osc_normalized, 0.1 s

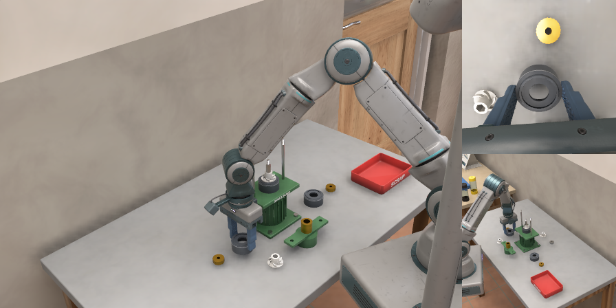R 361 394 826, 0 0 -100, 92 38 0, 57. Camera -646 733 1719, 82 -26 -51, -34 -94 -6

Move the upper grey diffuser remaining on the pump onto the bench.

[0.000, 0.000, -0.028, 0.000, 0.000, 0.000, 0.15]
